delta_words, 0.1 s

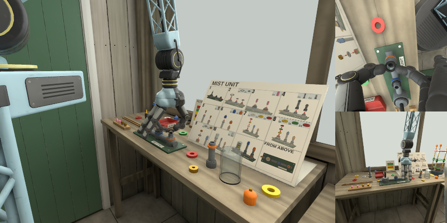R 8 240 690, 0 100 0, -94 0 -35, 21, tips 0 -25 158, 30 114 166, 0 20 160, -30 118 163. Camera 312, 0 23 97, 100 1 0

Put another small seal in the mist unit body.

R down 1 tipaway 1 tipleft 1 close 3t500502499i500500500m500499500r500499501
